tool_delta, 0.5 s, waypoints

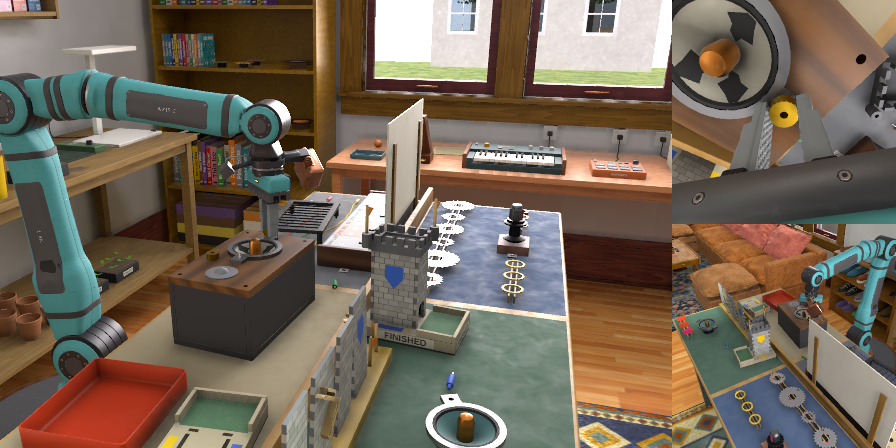R -138 438 1263, 0 100 0, -50 0 87, 23. Base. Camera 604, 0 32 95, 100 0 0

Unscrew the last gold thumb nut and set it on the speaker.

R500500500500500350490 B500499501
